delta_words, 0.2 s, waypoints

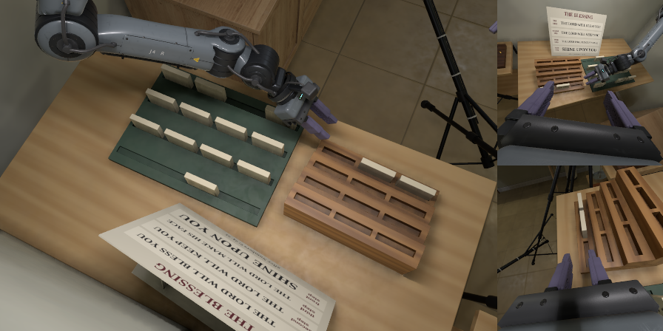R 118 881 412, 68 65 -34, -45 0 -89, 32. L 327 591 487, -62 63 -48, -64 -5 76, 94. Base. Camera 998, -6 94 35, 100 6 0

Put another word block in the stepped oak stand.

R left 41 down 1 away 28 ccw 1 L right 0 B500500500
